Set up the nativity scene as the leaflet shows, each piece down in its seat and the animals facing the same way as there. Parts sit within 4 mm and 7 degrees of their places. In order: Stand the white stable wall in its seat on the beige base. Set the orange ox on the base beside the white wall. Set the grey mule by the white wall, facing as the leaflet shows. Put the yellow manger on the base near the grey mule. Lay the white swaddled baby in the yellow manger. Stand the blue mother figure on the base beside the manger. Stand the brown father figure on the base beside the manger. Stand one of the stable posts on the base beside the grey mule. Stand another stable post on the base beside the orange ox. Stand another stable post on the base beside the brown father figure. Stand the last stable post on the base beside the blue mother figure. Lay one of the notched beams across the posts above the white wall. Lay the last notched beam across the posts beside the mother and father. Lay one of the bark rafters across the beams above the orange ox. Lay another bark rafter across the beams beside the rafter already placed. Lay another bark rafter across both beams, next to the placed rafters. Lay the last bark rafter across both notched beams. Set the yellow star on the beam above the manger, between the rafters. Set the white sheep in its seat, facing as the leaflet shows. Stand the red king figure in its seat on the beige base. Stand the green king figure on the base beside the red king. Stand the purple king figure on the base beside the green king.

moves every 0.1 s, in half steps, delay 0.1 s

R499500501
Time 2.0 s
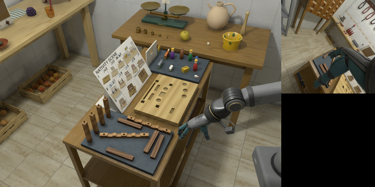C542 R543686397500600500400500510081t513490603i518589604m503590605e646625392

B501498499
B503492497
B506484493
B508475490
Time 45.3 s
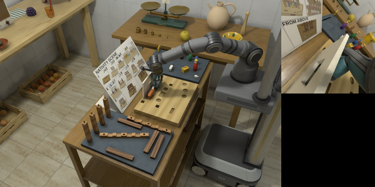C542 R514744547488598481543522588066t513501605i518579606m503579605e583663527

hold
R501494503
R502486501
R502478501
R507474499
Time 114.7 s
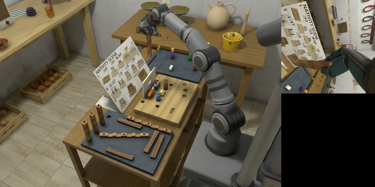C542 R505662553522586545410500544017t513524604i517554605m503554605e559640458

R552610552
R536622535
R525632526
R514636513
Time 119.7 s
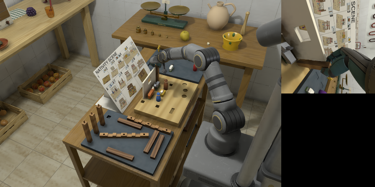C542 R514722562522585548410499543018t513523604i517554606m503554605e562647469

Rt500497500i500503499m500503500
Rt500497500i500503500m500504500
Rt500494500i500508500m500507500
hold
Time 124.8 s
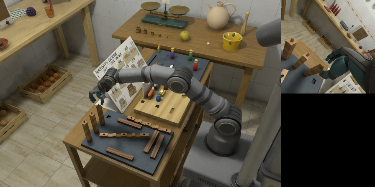C542 R436714477500600500411500545036t512515604i517564605m503564605e532650440

R501550503
R502544501
R502528501
R502514501
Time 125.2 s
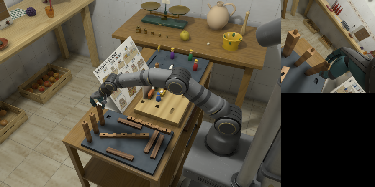C542 R436722477501600501410500544036t512515604i517564605m503564605e531652440

hold
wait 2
Rt500503500i500497500m500498500
Rt500505500i500495500m500496500
Ri500495500m500496500
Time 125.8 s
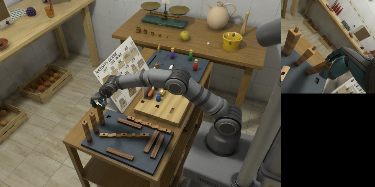C542 R437724477501600501410500544035t512516604i517563605m503564605e530653440

Rt500504500i500495500m500496500
Rt500504500i500495500m500496500
Ri500495500m500496500
Rt500504500i500495500m500496500
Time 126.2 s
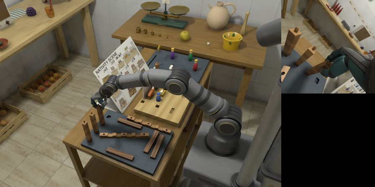C542 R437723477501600501410500544024t512521604i517557605m503559605e530653440

Rt500504500i500495500m500496500
Rt500504500i500494500m500496500
Rt500499500i500500499m500496500
Ri500500499m500495500
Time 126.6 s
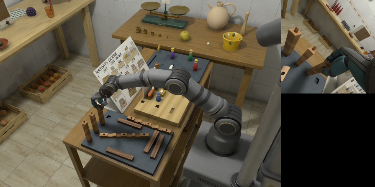C542 R437723477501600501410500544018t512523605i517553606m503554605e530653440

Rt501504499i500496499m500501500
Rt501506499
hold
Rm500500499
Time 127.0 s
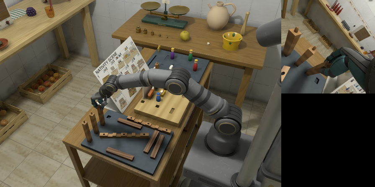C542 R437723477501600501410500544017t513522605i518552606m503553605e530653440

R501494503
R501486503
R501468503
R505452504
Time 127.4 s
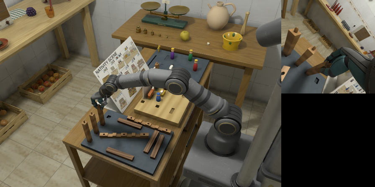C542 R437723478501600501410500544017t513523605i518552606m503554605e531653440

R523448516
R548452534
R575466552
R591476564497500501500
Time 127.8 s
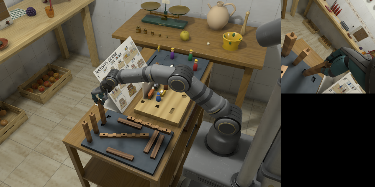C542 R440715480501600502410500544017t513523605i518552606m503554605e534648441

R601484571
R605490573
R605490573
R603492572
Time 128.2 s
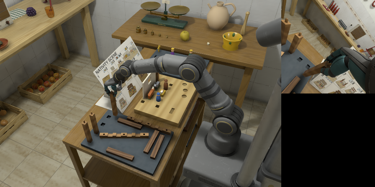C542 R456712491500600501410499544017t513523605i518552606m503554604e545640445

R603494572
R603496572
R605496573
R601496571
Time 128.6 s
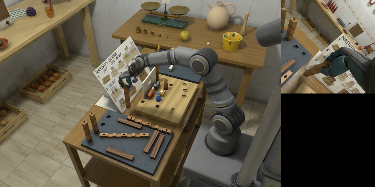C542 R473711503500600501410499544017t513523605i518552606m503554604e556636449

R591502564
R572508553
R546514533
R522516515
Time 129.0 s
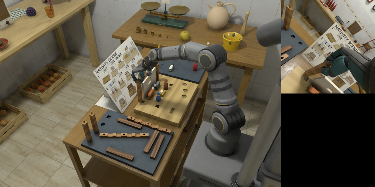C542 R489711514500600501410500544017t513523605i518552606m503554604e564635453

hold
R500506500
hold
hold
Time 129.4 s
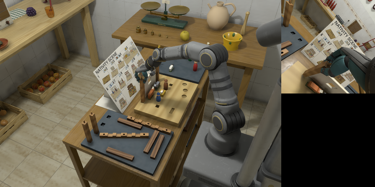C542 R492713516500600500410500544017t513523605i518552606m503554604e565635454

hold
hold
hold
hold
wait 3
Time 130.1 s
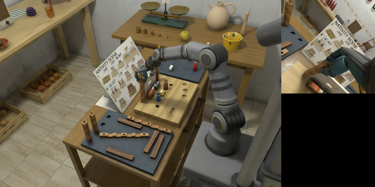C542 R492713516500600500410500544017t513523605i518552606m503554604e565635454

R499502502504502502500
R499506502505504503500
R499506502505504503500
hold
hold
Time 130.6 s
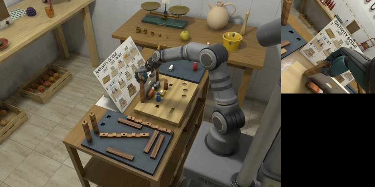C542 R492714517499600503411498546017t513523605i518552606m503554604e565635453

hold
hold
hold
hold
R500502500t500504500m500500501
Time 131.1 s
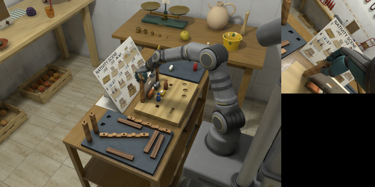C542 R492714517499600503411498546017t513523605i518552606m503554604e565635453

R498504499502500501500
R498506499
R500508500
R500512500
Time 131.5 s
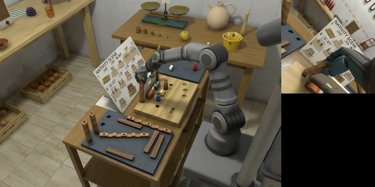C542 R491715516498600504411497546017t512523605i518552606m503554606e565635453

R500518500
R500524500
R500526500
R500524500
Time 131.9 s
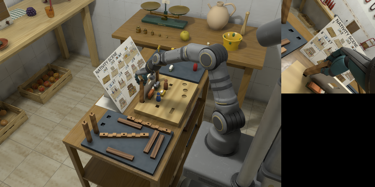C542 R492718516498600504411497546017t512523605i518552606m503554606e565635454

R500522500
R499514502
hold
hold
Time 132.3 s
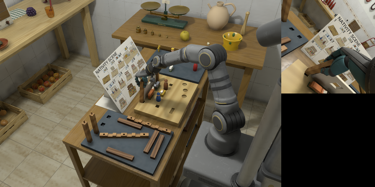C542 R492721516498600504411497546017t512523605i518552606m503554606e564636456

hold
R500498500
R500496500
R500494500
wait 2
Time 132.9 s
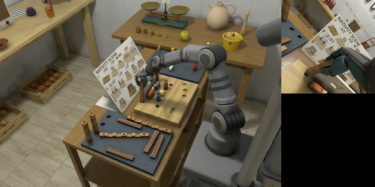C542 R492721516498600504411497546017t512523605i518552606m503554606e564636456

hold
hold
R498498499503504495500
R497498496507510490500
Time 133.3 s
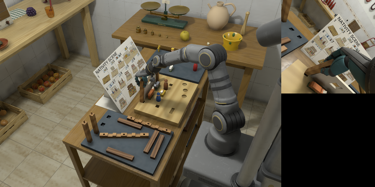C542 R492720516498600504411497546017t512523605i518552606m503554606e564636456

R495496496507510490500
hold
hold
hold
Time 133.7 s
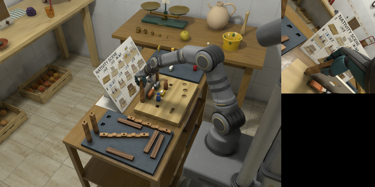C542 R491720516503600507413499550017t512523605i518552606m503554606e561635452

hold
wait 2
R500500500499502497500
R500502500t502504499
R500504500499502497500
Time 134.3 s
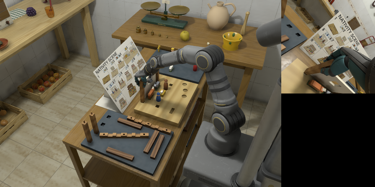C542 R491720516504600507414500550017t512523605i518552606m503554606e561635452

R500504500498502499500
R500508500
R500512500
R500522500
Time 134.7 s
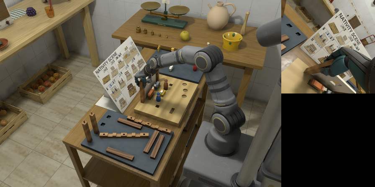C542 R491721516505600506414501551017t513523605i518552606m503554606e560636452

R500528500
R500530500
R500526500
R500518500
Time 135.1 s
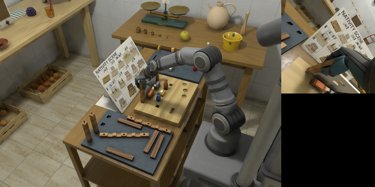C542 R491725516505600506414501551017t513523605i518552606m503554606e559637454

hold
hold
Rt499504499i500496499m500499499
R499502502
hold
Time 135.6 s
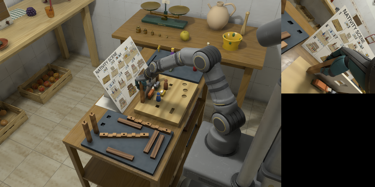C542 R491727516505600506414501551017t513523605i518552606m503554605e559638454

R499498502
R500492500
hold
R499492502
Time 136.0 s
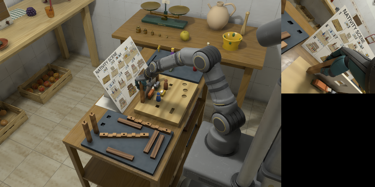C542 R491727516505600506414501551017t513522605i518551606m503554605e559638454

hold
hold
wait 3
R502498501
R501496503500502500500
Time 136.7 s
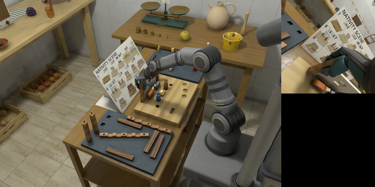C542 R491726516505600506414501551017t512523605i518551606m503554605e559637454

hold
R499500502
R500506500
R500514500
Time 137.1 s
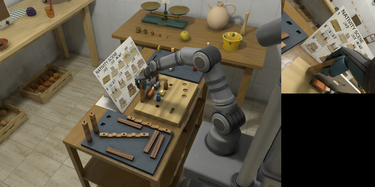C542 R491725516505600506415501552017t512523605i518551606m503554605e559637454

R500522500
R500528500
R500530500
R500526500
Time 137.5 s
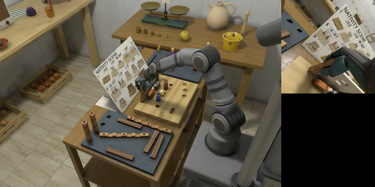C542 R491729516505600506415501552017t512522605i518551606m503554605e558638455

R500516500
hold
hold
hold
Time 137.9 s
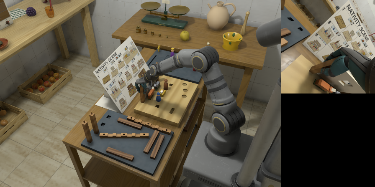C542 R491732516505600506415501552017t512522605i518551606m503554605e557639457

Rt501503499i500498499
Rt500501500i500499500
Rt500499500i500501500m500501500
Rt500499500i500501500m500502500
Rt500498500i500502500m500503500
